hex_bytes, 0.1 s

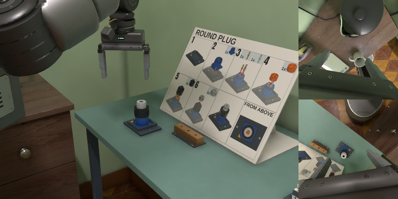R -74 314 935, 0 100 1, -99 0 15, 110. L -650 226 1139, 0 100 0, 91 0 -42, 110. Base. Camera 502, -1 39 92, 100 2 0

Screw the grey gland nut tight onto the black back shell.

800800800800800800006800800800800800800000800800800
